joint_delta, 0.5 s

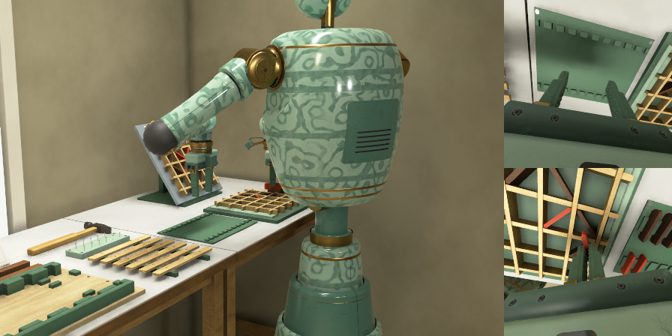R joints 39 14 -56 92 82 -127 46, 409 -64 69, -1 -1 -100, 82 -58 0, 5. L joints 7 59 -31 135 89 -116 119, 272 286 113, 0 0 -100, 47 -88 0, 60. Torso joints 413. Base. Camera -1448 1176 569, 83 -52 -20, -53 -85 0

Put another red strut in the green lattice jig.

R519365433405447526394495 L499499500500499501499500 B500500500
